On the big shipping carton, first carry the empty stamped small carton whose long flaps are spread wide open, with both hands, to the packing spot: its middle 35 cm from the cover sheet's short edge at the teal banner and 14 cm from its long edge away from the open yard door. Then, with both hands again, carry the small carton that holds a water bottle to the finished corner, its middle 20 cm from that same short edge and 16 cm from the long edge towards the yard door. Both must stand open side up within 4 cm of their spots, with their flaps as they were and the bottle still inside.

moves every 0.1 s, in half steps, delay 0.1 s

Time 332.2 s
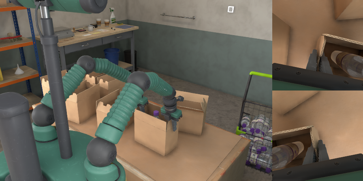C524 R554700561517597519575500434008e503595491 L510699599517597519575500434008e438597551

L500498498500500500497
R500498500500500500497
hold
L500498498500500500505
R498498500500500500505
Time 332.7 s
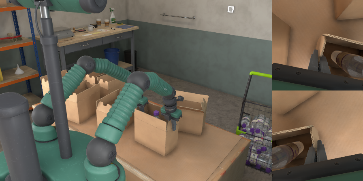C524 R554699561517597519575500434003e503595491 L510699599517597519575500434003e438597551

hold
hold
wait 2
R498484498 L500484498
R500470496 L500470496
R503450490 L503450488e490484495
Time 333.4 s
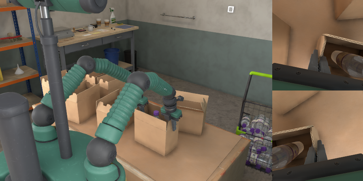C524 R554699560517597519575500434003e503595491 L510699599517597519575500434003e438597551

R504440480 L504440478e491480489
R504454472 L506454472e497486488
R506476474 L508476475
R505490484 L505490484
hold
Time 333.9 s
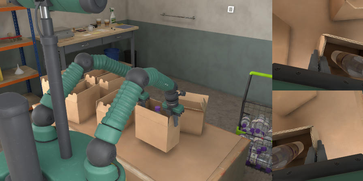C524 R556689556517597519575500434003e502589486 L512689595517597519575500434003e436592548

hold
L496494498
hold
hold
R504494482 L506494482
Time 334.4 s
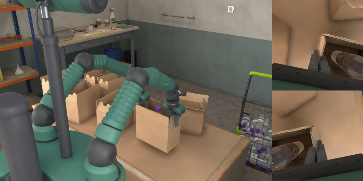C524 R556689556517597519575500434003e502589486 L512689595517597519575500434003e436592547

R511492463 L511492463
R521490440 L521490438
R529490420 L529490418
R537492403 L537492403
R541494393500500500500 L541494393
